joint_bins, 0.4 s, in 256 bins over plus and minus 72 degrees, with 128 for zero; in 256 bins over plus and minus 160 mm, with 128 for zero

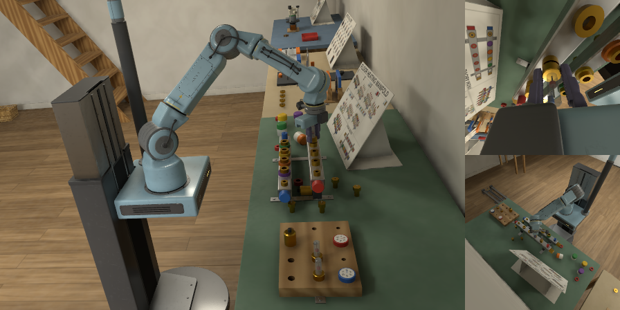R joints -35 43 -49 93 16 72 3, 600 48 958, 0 0 -100, -73 -69 0, 26. Torso joints 488. Base. Camera 538 -1336 1591, -15 89 -44, 99 11 -11

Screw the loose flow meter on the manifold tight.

120 141 103 127 143 144 194 2 129 128 128 128
